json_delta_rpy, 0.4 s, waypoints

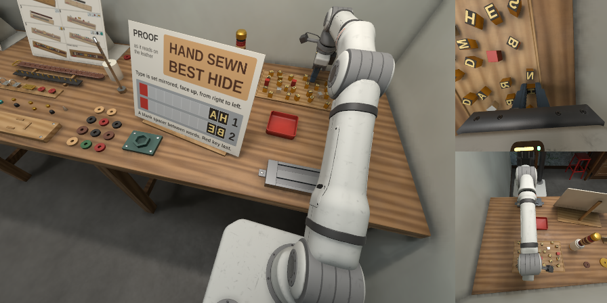R 794 32 27, 7 0 -100, 99 -8 7, 18. Base. Camera -8 170 541, 54 16 -83, 29 -96 0

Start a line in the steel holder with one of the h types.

{"arm": {"position": {"x": 0.3, "y": 0.0, "z": 12.5}, "grip": 0.09}}
